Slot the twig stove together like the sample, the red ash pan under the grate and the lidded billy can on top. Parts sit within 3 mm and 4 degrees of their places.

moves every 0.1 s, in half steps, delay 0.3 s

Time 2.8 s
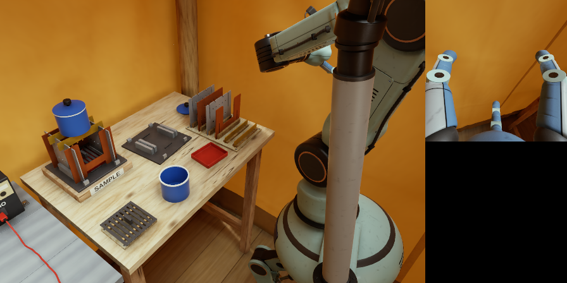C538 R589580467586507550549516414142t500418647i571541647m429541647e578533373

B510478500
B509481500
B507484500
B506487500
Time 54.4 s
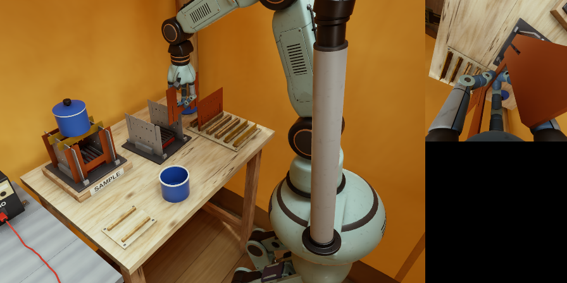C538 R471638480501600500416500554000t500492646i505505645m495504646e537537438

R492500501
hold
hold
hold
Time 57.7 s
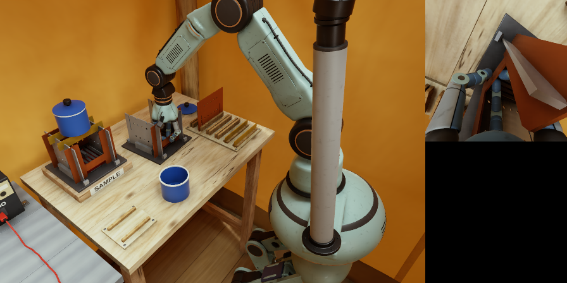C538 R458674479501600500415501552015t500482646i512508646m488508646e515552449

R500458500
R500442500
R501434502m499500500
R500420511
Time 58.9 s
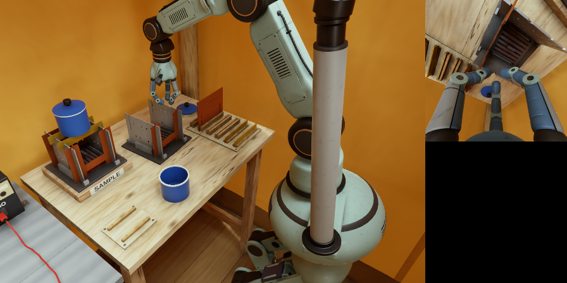C538 R458641496501600499415501553020t500482647i515509646m484509646e524546450

R592510553499506498500
R599518531
R601524518501504497500
R580526509501504497500
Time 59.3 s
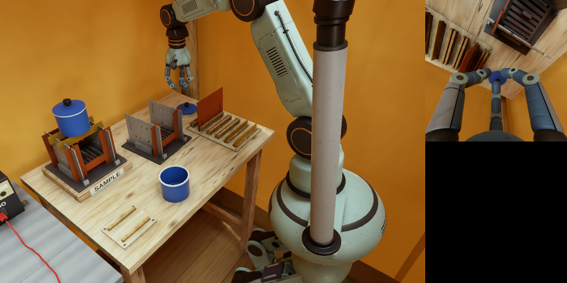C538 R471639515502600498417502556020t500482647i515509646m484509646e527548457

R558528502
R530518500
hold
R500500500
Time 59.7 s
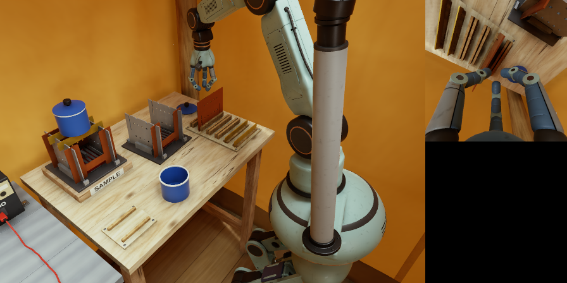C538 R493645521502600498419503559020t500482647i515509646m484509646e535543457

hold
R500502500
R498512501
R498522501
R500524500
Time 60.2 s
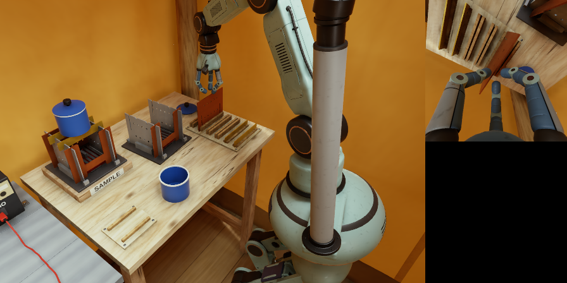C538 R495646520502600498419503559020t500482647i515509646m484509646e536543457

R500522500
hold
hold
R500500500
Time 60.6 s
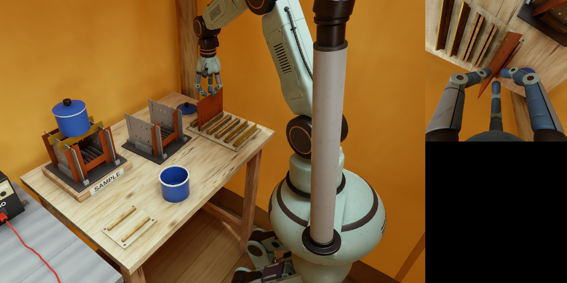C538 R495650521503600498419503559020t500482647i515509646m484509646e535544458

hold
Rt500505500i496498500m504498500
hold
Rt500505500i496497500m504498500
Rt500505500i496497500m504498500
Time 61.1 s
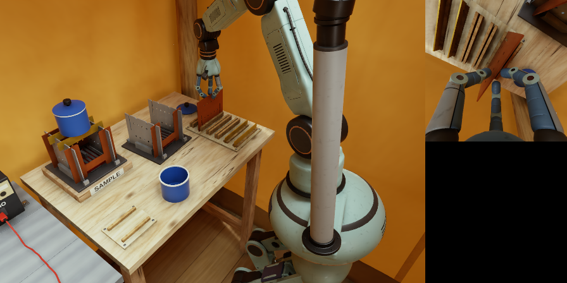C538 R495651520503600498419503559018t500483647i515509646m485509646e534545459

Rt500505500i496497500m504498500
Rt500505500i496497500m504497500
Rt500500499i495497500m504497500
Ri495496499m499500500
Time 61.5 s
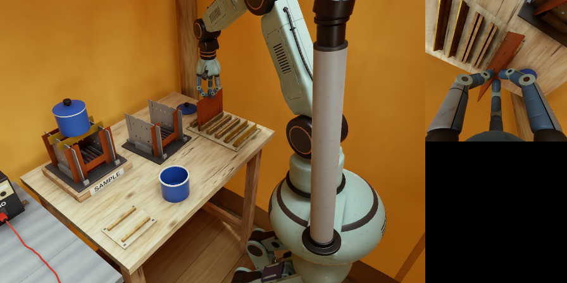C538 R495651520503600498419503559008t500489647i510506647m489507646e534545459

Rt500508497i493495496m506496496
Rt500519491i481489486m519489487
Rt500527483i472483473m529483475
Rt500528480i470480469m531481471
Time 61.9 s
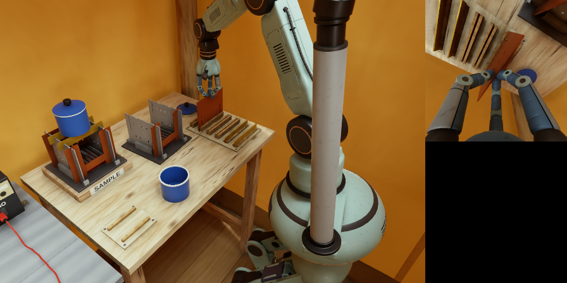C538 R495651520503600498419503559004t500488647i507504647m491505647e534545459

R500496500i470480470
R500474500i470481471
R498448501
R494420500
R485400501t500527481
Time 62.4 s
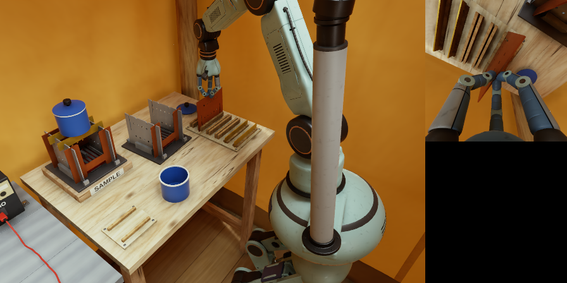C538 R495651520503600498419504559000t500492646i504505646m494505645e535544458

R468398501
R449408500500502500500
R431422498
R419434494
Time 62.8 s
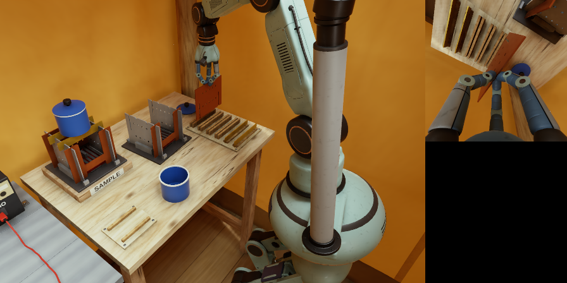C538 R492633521502600498419503559000t500492646i504505646m494505645e537541454

R408448487499498503500
R405462480501496502500
R402470472501494502500
R399478465501494502500
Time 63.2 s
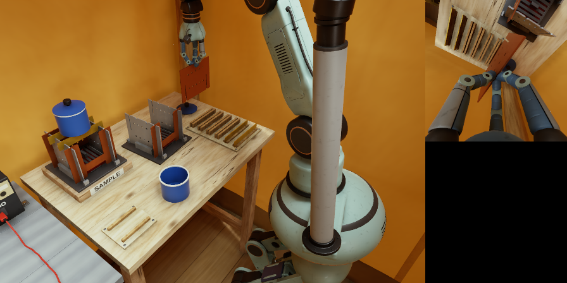C538 R476616520503600498420503560000t500492646i504505646m494505645e531545456

R403488457501496504500
R409496451501496504500
R413502443501494502500
R420512440501496502500
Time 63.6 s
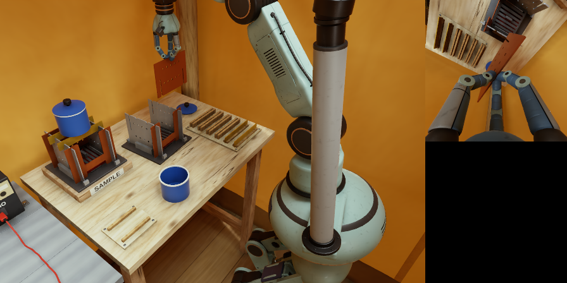C538 R455611512502600499417502556000t500492646i504505646m495505645e520552458

R436520449
R459522464499498503500
R480512480
R495502493
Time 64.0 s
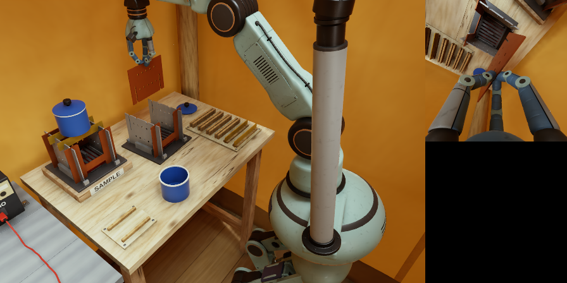C538 R438612501501600500416501554000t500492646i504505646m495505645e511558456

hold
hold
hold
R503508497502498499500
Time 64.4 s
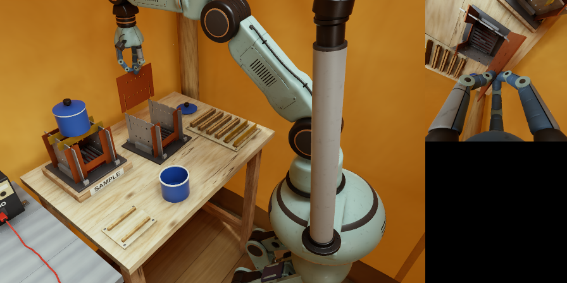C538 R432616496500600499415500553000t500492646i504505646m494505645e509560455

R504520494501496497500
R505524496
R502526499
R500536500
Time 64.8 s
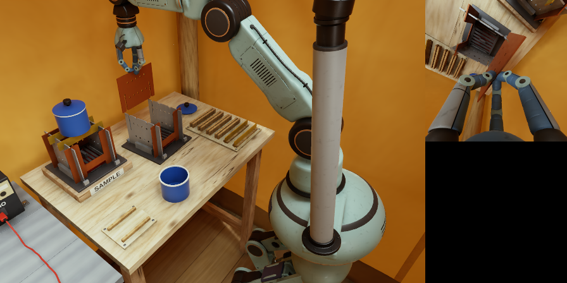C538 R432617496500600500415500553000t500492646i504505646m494505645e509559454

R499552498
R500556500
R500556500
R502550499
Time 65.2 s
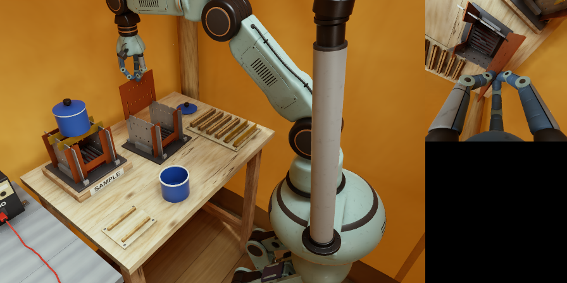C538 R433625495501600500415501552000t500492646i504505646m494505645e509559454

R502546499
R500552500
R500558500
R500552500
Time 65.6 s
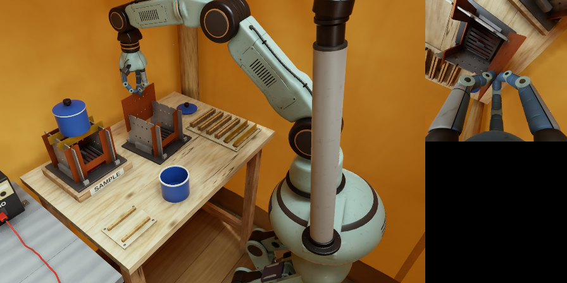C538 R433638495501600500415501552000t500492646i504505646m494505645e508561455

R500538500
R500520500
hold
hold
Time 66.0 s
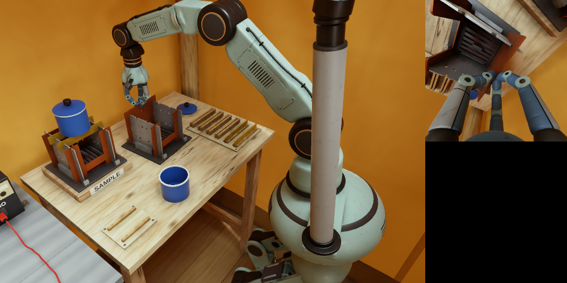C538 R433649495501600500415501552000t500492646i504505646m494505645e506563455

R500502500
R500504500
hold
R500504500m529481472
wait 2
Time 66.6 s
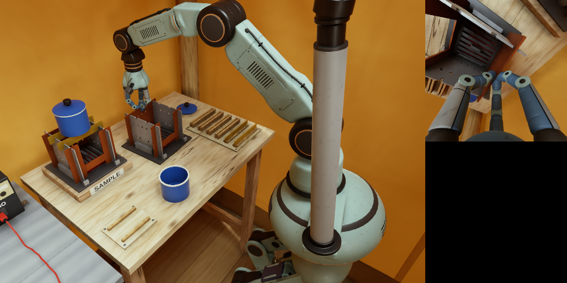C538 R433652495501600500415501552000t500492646i504505646m494505645e506563456

R500506500t500515492i483489488m517490489
Rt500501500i499500500m501500500
Rt500498500i502501500m498501500
Rt500496499i503501499m497501499
Rt500492499i508503499m494503499
Rt500491500i508503500m494502501
Rt500495501m494502502
Ri504501501
hold
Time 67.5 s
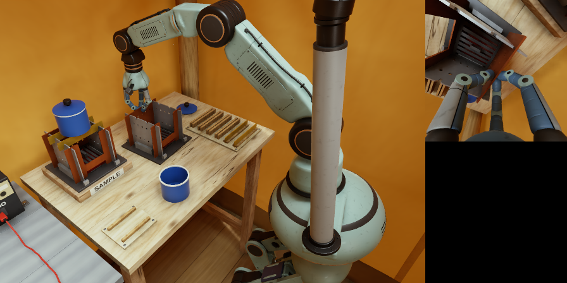C538 R433652495501600500415501552008t500487646i508507646m491507645e505564456

hold
R505474502m499500500
R514452508
R543458523
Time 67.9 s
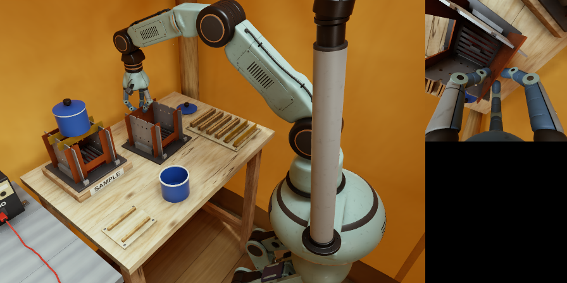C538 R433653495501600500415501552019t500482647i515509646m485509647e505564456

R572480539500502500500
R589498544500504500500
R594510540500506500500
R595518533500506500500
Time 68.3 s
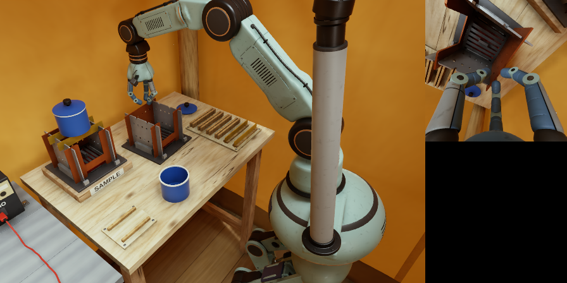C538 R439645499501600500415501552020t500481647i515509647m485509647e509560456

R596522528499504498500
R598526521499504498500
R597528515500504500500
R601532507500506500500
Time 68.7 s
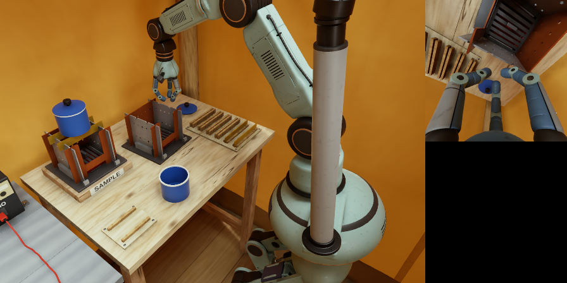C538 R460648508500600500417500556020t500481647i515509647m485509647e520551456

R598532500
R598532493
R596534488501502497500
R594536482
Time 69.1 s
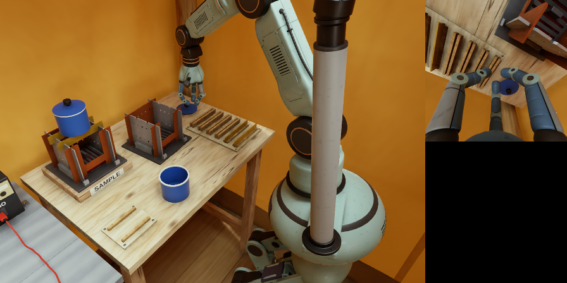C538 R485655511500600499419500558020t500481647i515509647m485509647e531544455

R593538476
R589540471
R584540469
R567536473
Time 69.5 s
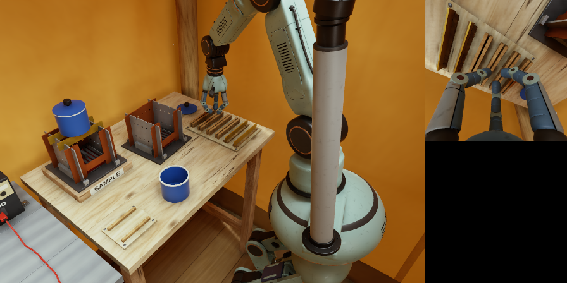C538 R503662508500600500419500559020t500481647i515509647m485509647e537541453

R545532479
R524520489
R507506497
hold
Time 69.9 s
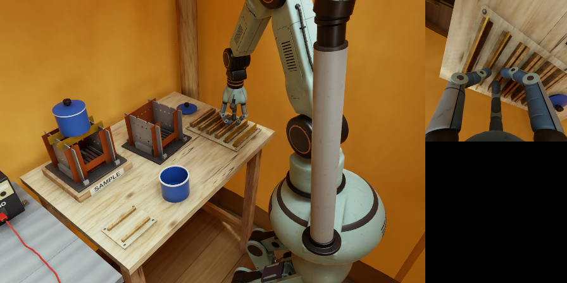C538 R520671502500600500419500559020t500481647i515509647m485509647e541539452

hold
R497512499
R496524500501500502500
R498528501
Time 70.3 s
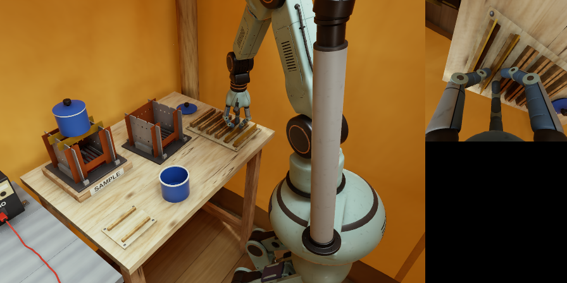C538 R521672501500600500419501559020t500481647i515509647m485509647e541540453

R500524500
R500512500
hold
hold
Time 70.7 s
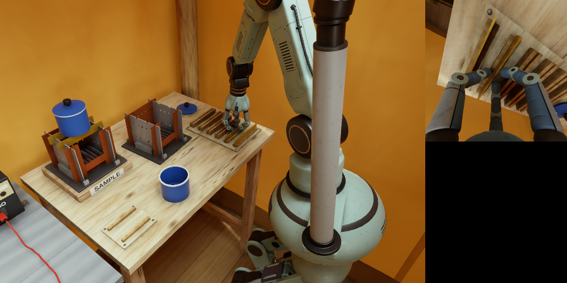C538 R521677501500600500419500559020t500481647i515509647m485509647e540541456

Rt500506500i496497500m505497500
hold
Rt500506500i496497500m505497500
Rt500506500i495498500m505497500
Rt500506500i495498500m505497500
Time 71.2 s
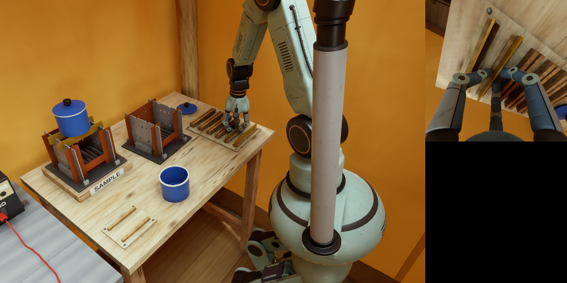C538 R521678501500600500419500559015t500485647i514508647m487508647e539542457

Rt500501499i495497499m501499499
Ri495496500
Rt500504498i498498499m503498498
Rt500515493i487492491m515491491
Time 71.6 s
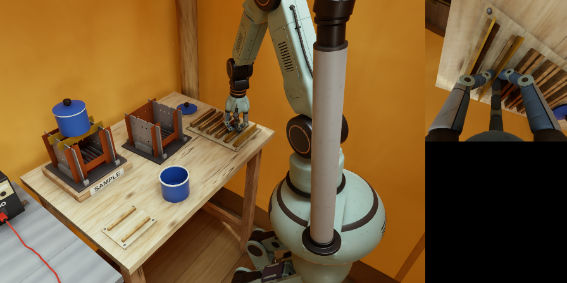C538 R521678501500600500419500559005t500490648i509506647m491506648e539542457

Rt500525486i476485479m527484480
R500496500t500530480i469481470m532480471
R496474500m531481471
R489448498
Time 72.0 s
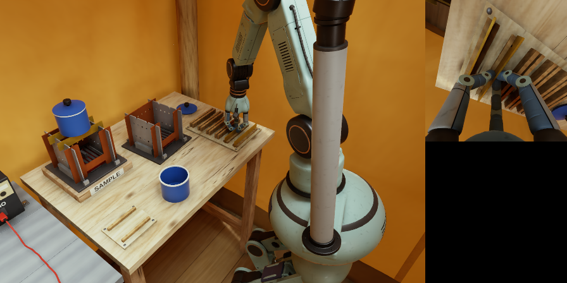C538 R521678501500600500419500559000t500491647i506505646m494505646e539542457

R466434494
R445430489
R428434484
R421442483498500501500
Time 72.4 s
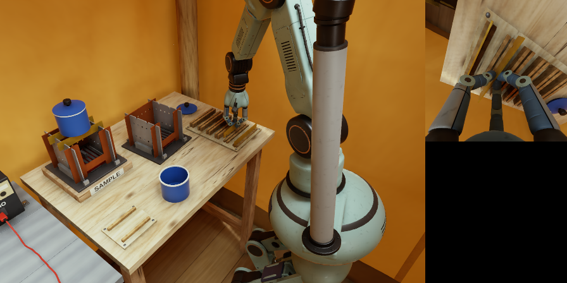C538 R519670500500600500419500559000t500492647i505504646m495505645e541540453

R416448482
R415452483
R412454482500498500500
R414458481501496502500
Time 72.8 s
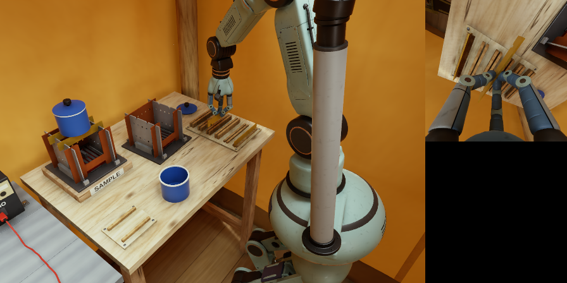C538 R503657497500600500419500559000t500492647i505505646m495505645e542536444

R412460482499494503500
R409462480
R407468479498496501500
R409472480500494500500
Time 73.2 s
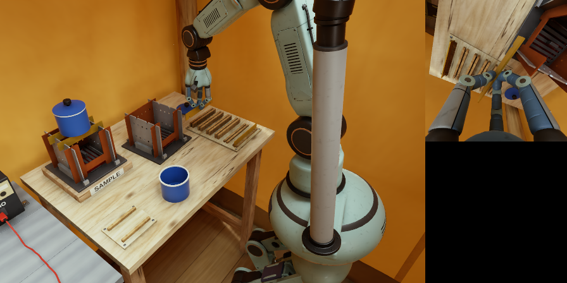C538 R484647492500600500418500558000t500492647i505505646m495505645e539537442

R405478480501494502500
R409490480
R431510485499498503500
R456524491
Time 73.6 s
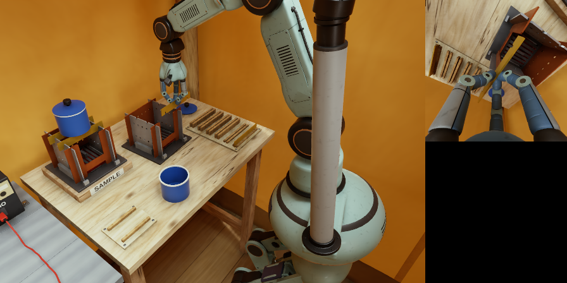C538 R464640487500600500416500554000t500492647i505505646m495505645e531540444

R480518497
hold
hold
hold
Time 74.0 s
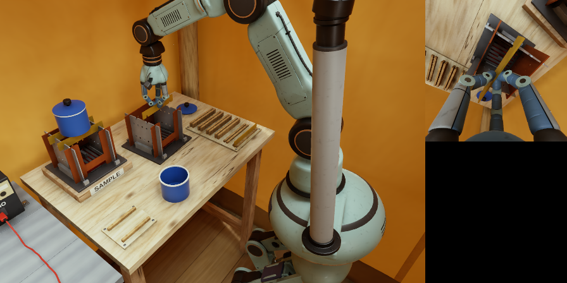C538 R450642484500600499415500553000t500492647i505505646m495505645e522546446

hold
R501510497503500497500
R502520495504502494500
R501524497502502495500
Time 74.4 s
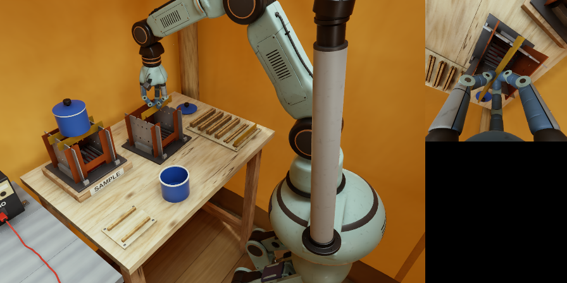C538 R450642484499600499415500553000t500492647i505505646m495505645e522546446

R500526500
R500526500
R502524499
R500514500
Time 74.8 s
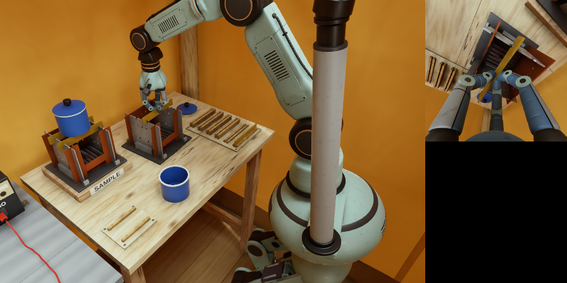C538 R450647484502600501416501554000t500492647i505505646m495505645e520547446

hold
hold
Rt500515492i483489488m517489488
Rt500501500i499500500m501500500
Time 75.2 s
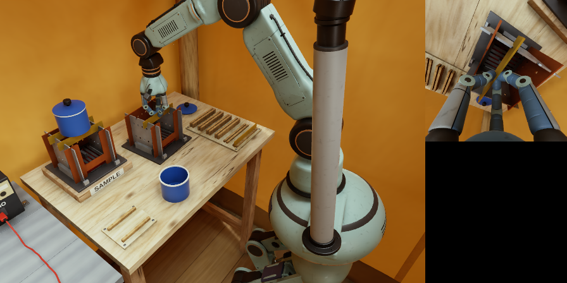C538 R451650484502600501416501554000t500492646i505504646m495505645e518549447

Rt500498500i502501500m498501500
Rt500496499i503502499m497502499
Rt500492499i507503499m493503500
Rt500491499i507503500m493503500
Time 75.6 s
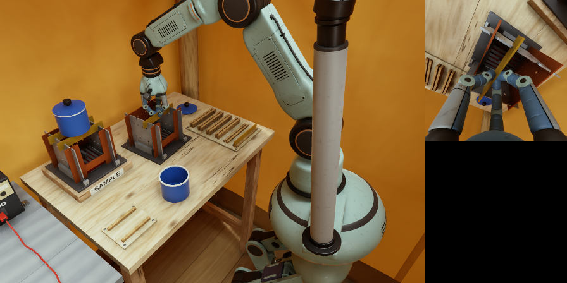C538 R451650484502600501416501554003t500490647i507506647m494506646e518549447

Rt500495500i506502501m494502501
Rt500499500m496501501
hold
hold
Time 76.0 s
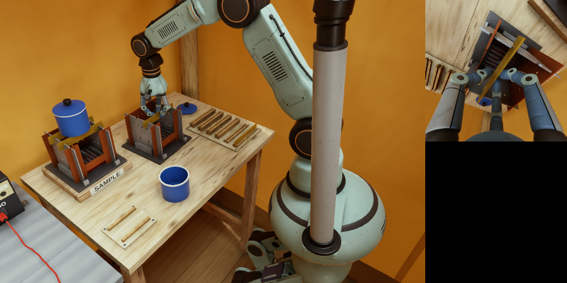C538 R450651484502600501416501554017t500482646i513509646m488509646e518549447

R504474500i501500500
R513452501
R547460506
R581484510
R599504512500502500500
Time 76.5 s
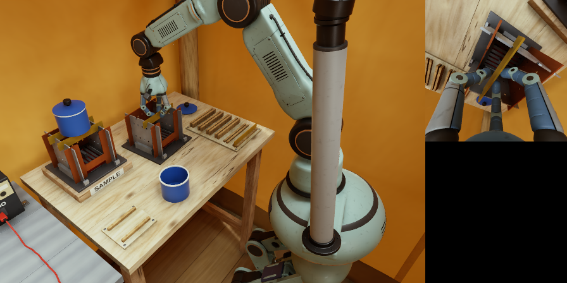C538 R451649484502600501416501554019t500482646i515509646m485509646e519548447

R600518512500504500500
R599526512
R599530512498502501500
R599534512498502501500
